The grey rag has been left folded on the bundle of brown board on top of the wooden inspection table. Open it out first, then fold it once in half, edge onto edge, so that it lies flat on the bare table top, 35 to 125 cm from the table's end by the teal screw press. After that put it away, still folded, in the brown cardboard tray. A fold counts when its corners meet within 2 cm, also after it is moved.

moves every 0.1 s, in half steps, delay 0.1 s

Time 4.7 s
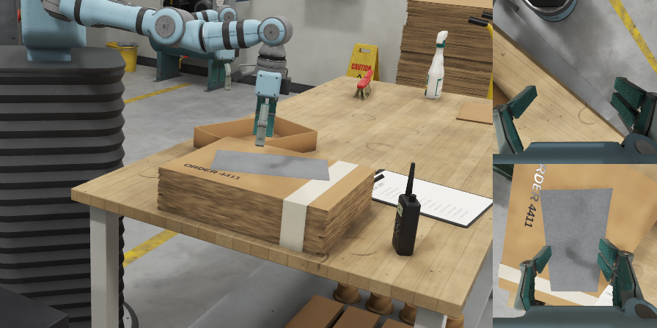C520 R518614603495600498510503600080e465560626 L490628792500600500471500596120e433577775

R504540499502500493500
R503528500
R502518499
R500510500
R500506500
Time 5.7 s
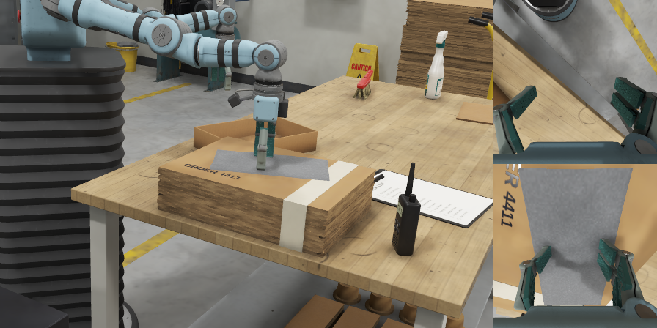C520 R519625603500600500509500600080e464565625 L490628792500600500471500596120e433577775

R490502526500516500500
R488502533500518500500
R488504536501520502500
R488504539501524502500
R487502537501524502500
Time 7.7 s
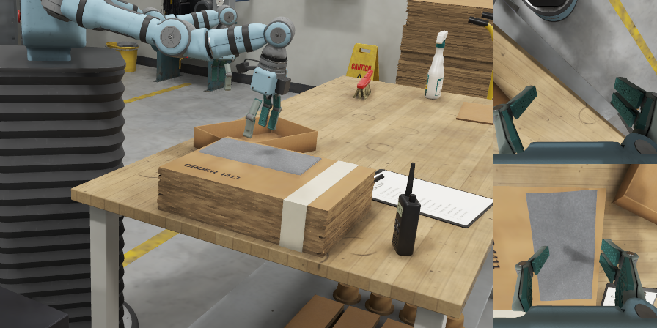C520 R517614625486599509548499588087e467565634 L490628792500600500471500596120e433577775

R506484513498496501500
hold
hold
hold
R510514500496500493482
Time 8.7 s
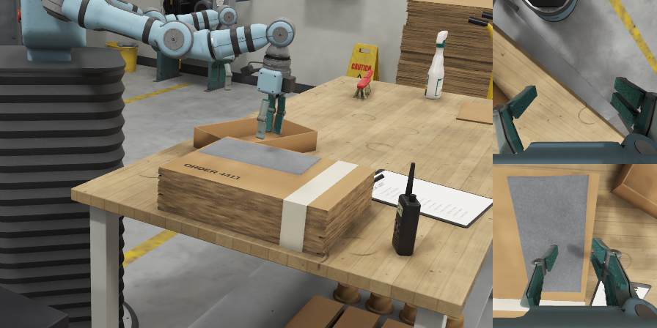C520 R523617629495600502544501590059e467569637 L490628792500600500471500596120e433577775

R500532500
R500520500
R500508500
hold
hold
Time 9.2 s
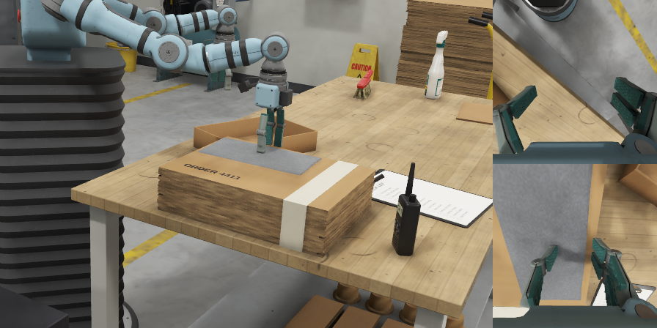C520 R523624629500600500544500590059e464576637 L490628792500600500471500596120e433577775

R500502500
R500502500500500500493
R499502498
R497502497502500499488
R498504494
R498504494500500500490
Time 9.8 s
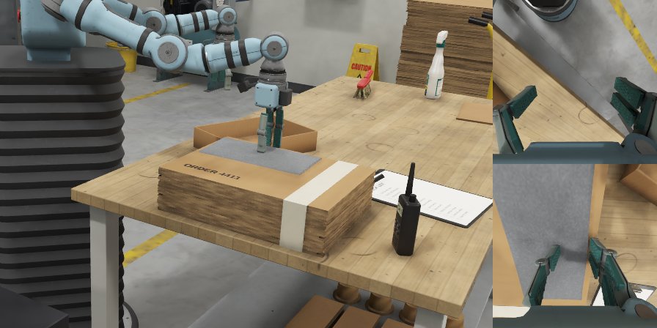C520 R523624629500600500544500590046e464576636 L490628792500600500472500596120e433577775

R496504493501500502490
R496504493501500502490
R496504493500500500496
R496504493500500500496
R497504490
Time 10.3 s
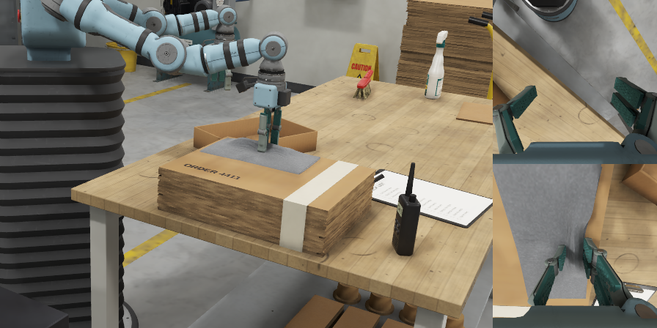C520 R522624628500600500544500590029e463577635 L490628792500600500471500596120e433577775

R497504490500500500490
R495504491
R496504493502500499490
R496504493501500502490
R496504493
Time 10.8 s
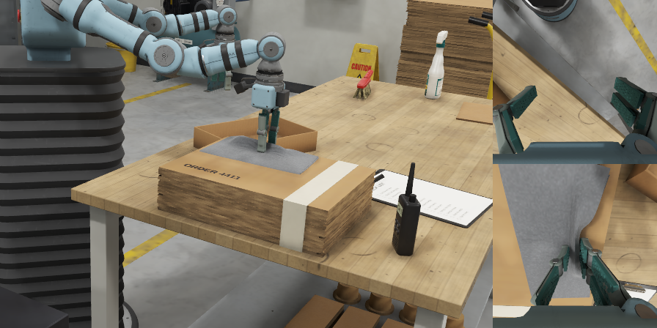C520 R521624626500600500544500590018e462578633 L490628792500600500471500596120e433577775

R495504491500500500497
R497504490500500500495
R497504490
R495504491
hold
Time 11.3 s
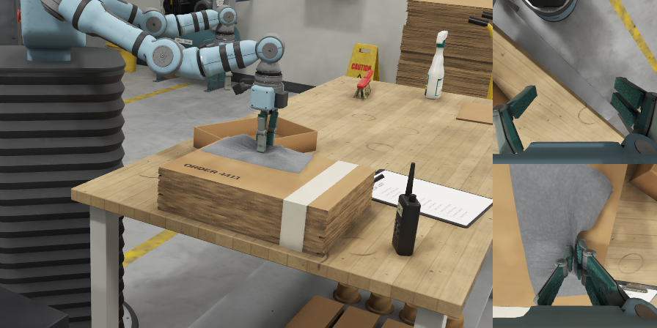C520 R520624624500600500544500590005e462578632 L490628792500600500471500596120e433577775

R499506496
hold
hold
hold
R504502505502500499515
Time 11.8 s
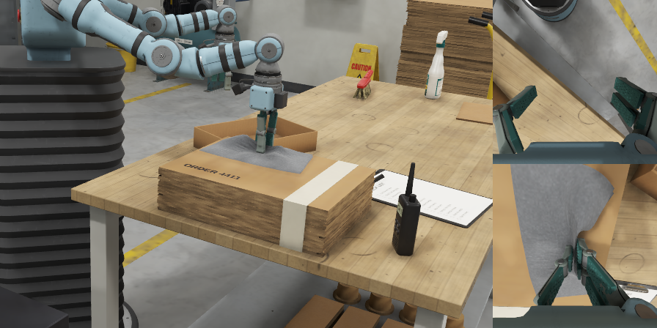C520 R520624623500600500544500590005e462578631 L490628792500600500471500596120e433577775

R506500513504500499531
R508500516
R508502516500500500531
R508504516
R509504514500500500512
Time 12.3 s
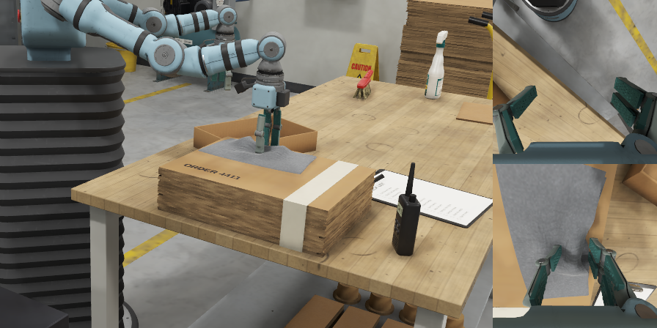C520 R521624627501600502544498590049e463578633 L490628792500600500472500596120e433577775

R507504512
R506504511
hold
hold
hold
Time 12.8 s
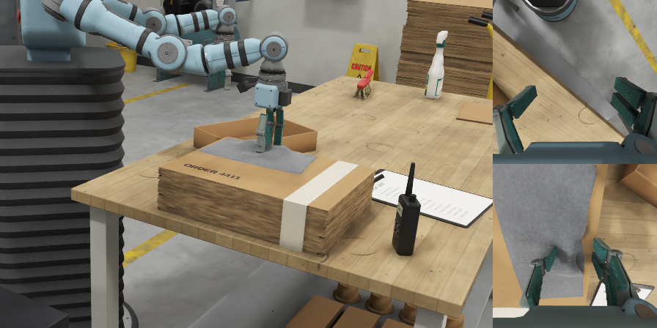C520 R523624629500600501544499590061e464576636 L490627792500600500471500596120e433577775

R501490502
R506478501
R525478490500500497500
R537488482502500496500
R525492487502500496500
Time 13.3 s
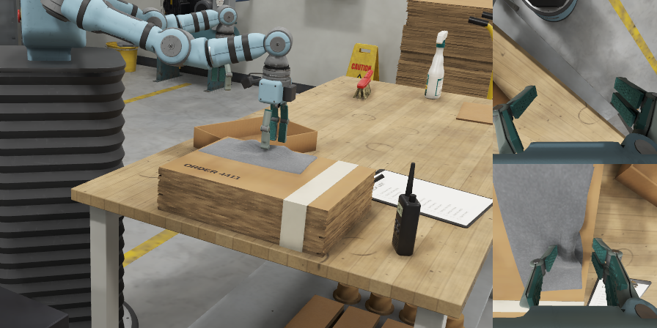C520 R526621628501600502544498590061e466572637 L490628792500600500471500596120e433577775

hold
R503498497
hold
hold
R500510500502500499500
R500518500505500496500
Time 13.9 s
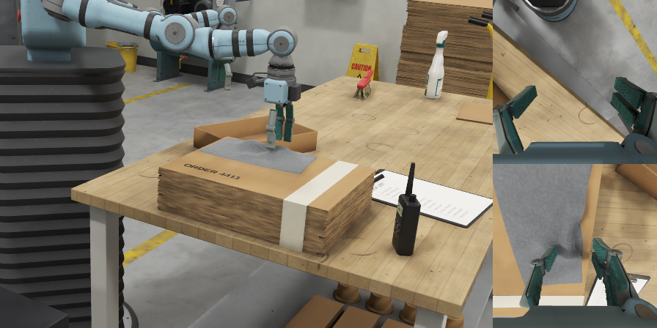C520 R528620627503600502544497590061e468564637 L490628792500600500472500596120e433577775

R502518499
R500512497502500499492
R497506497
R496502495502500499488
R496502493
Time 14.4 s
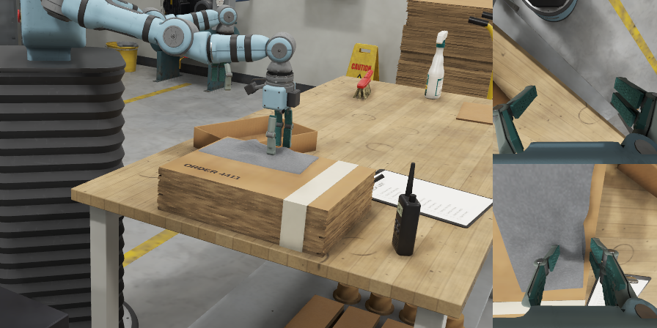C520 R528624626504600504543494590053e467566636 L490627792500600500472500596120e433577775

R496502493503500500492
R495502491504500499500
R495502491504500499490
R495502491503500497490
R495502491503500497492
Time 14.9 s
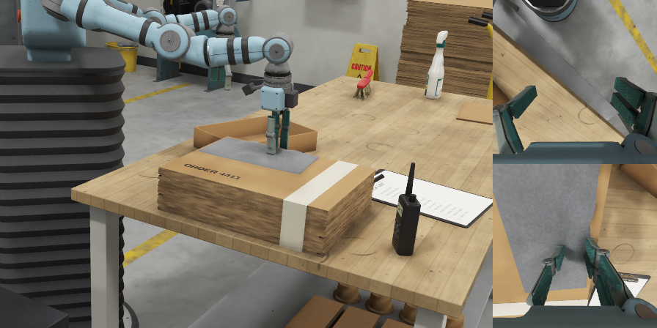C520 R527624625505600506543492590036e466569634 L490628792500600500471500596120e433577775

R495502491
R496502493503500500490
R496504493501500502490
R495504491500500500492
R495506491
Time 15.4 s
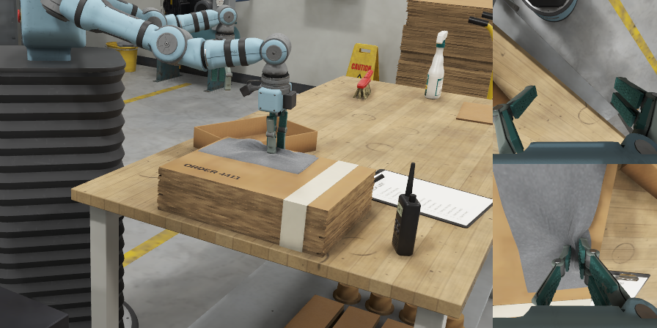C520 R526624622506599509543490590013e465570631 L490628792500600500471500596120e433577775

R494506489498500501494
R494508489
R497510490
R498506494500500500500
R499506496
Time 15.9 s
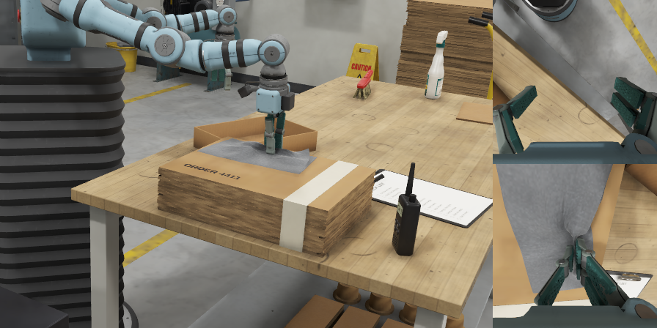C520 R525624620506599508543490590003e464571630 L490628792500600500472500596120e433577775

hold
hold
R493492485495500504500
R488476473492500506500
R484464462492500506500
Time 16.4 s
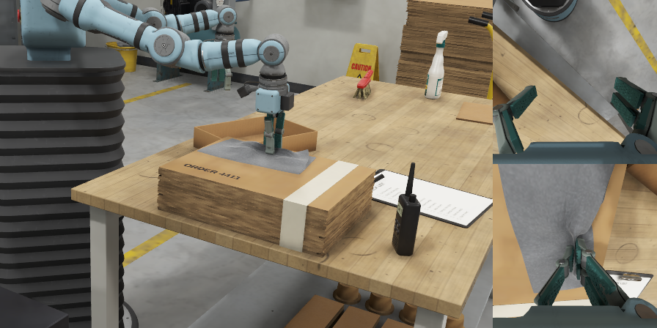C520 R524623619505600507543491590003e464571629 L490628792500600500472500596120e433577775

R476460455491500508500
R469472447492500506500
R468488443494500505500
R469496437
R469500437
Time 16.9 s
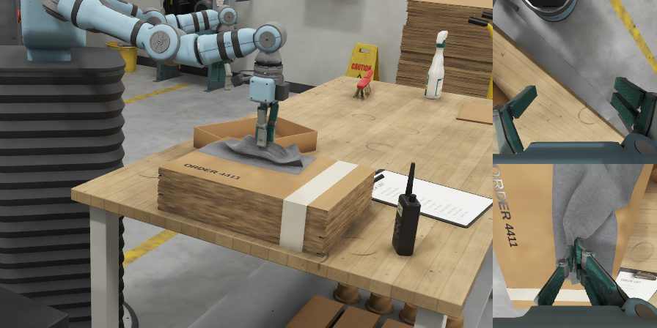C520 R518616606500600501544499590003e462569623 L490628792500600500471500596120e433577775

R469502437
R470502442
R471506446
R473512449
R478518458
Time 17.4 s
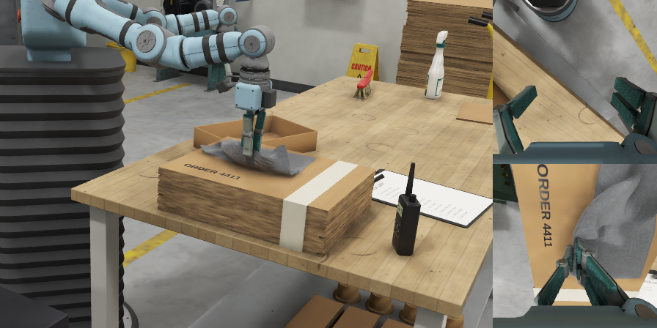C520 R511617590500600501544500590003e456569614 L490628792500600500471500596120e433577775

R482520466
R484522472497500500500
R487522475
R492514484
R498504494499500498500
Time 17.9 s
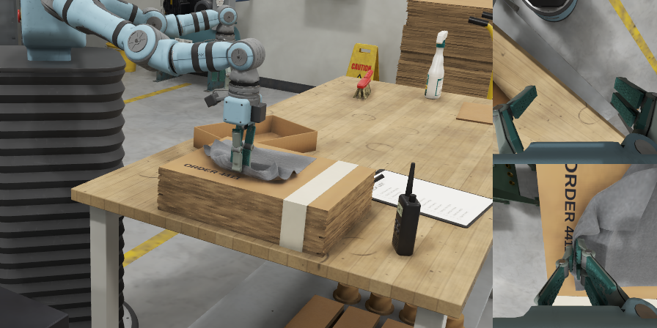C520 R506622580500600500544500590003e453569610 L490628792500600500471500596120e433577775

hold
hold
hold
hold
hold
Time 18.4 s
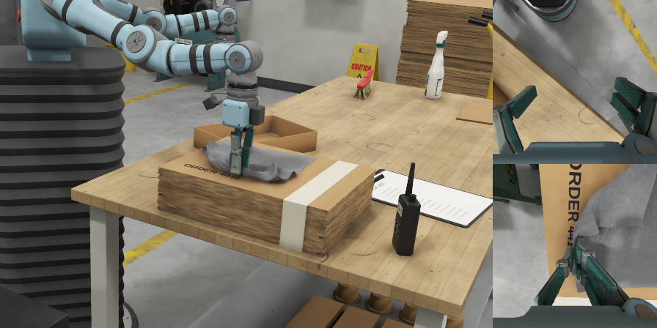C520 R506623580500600499544500590003e453569609 L490628792500600500471500596120e433577775

hold
R498500501500500500537
hold
hold
hold
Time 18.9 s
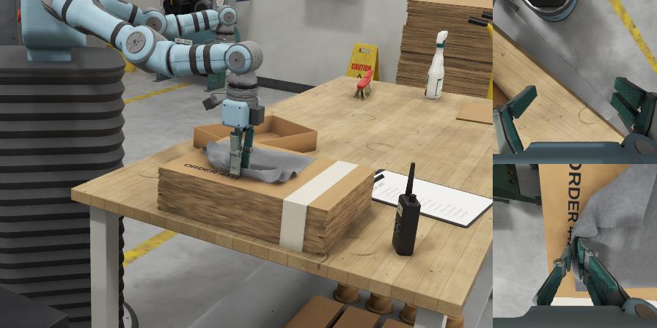C520 R505623580500600499544500590010e453570609 L490628792500600500472500596120e433577775

hold
hold
R500496500
R500482500500500497500
R498464501499500496504
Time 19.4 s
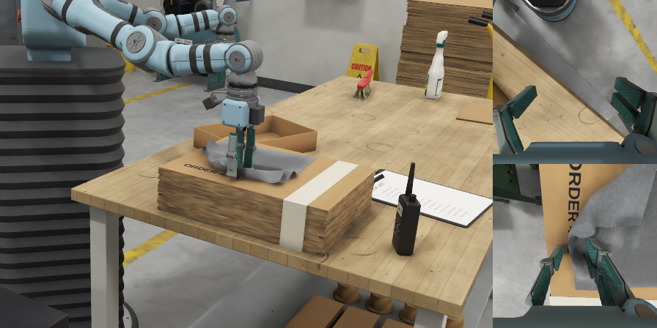C520 R506622580501600499544500590040e453569609 L490628792500600500471500596120e433577775

R495448507499496493500
R496440517500488490526
R493448526501478492500
R492464535501470494534
R492474540500466497500
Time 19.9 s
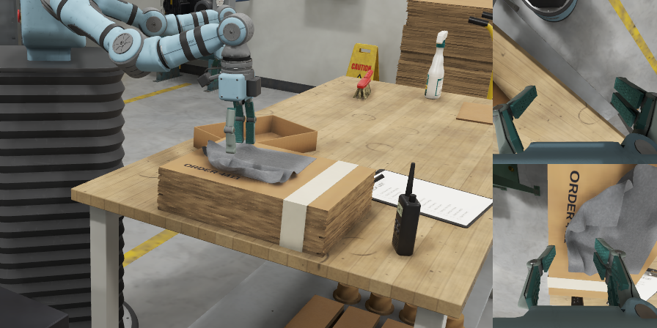C520 R505609584508600498533499594070e447571603 L490628792500600500471500596120e433577775

R492480540500464497527
R492482540502464496500
R492482540502466496527
R494484539501466494500
R494484536501468494500
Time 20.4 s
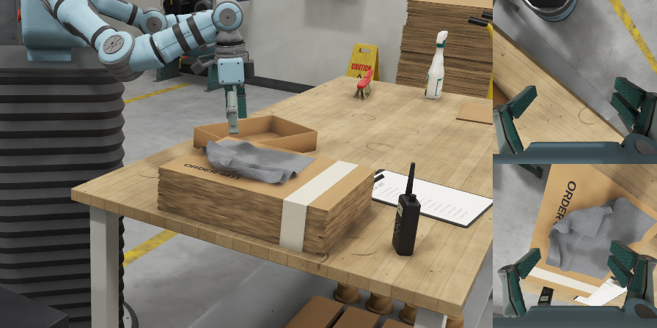C520 R503603595513599500501500600117e442573599 L490628792500600500471500596120e433577775

R496490524502480496500
R498498510
hold
hold
R503502503500484500491
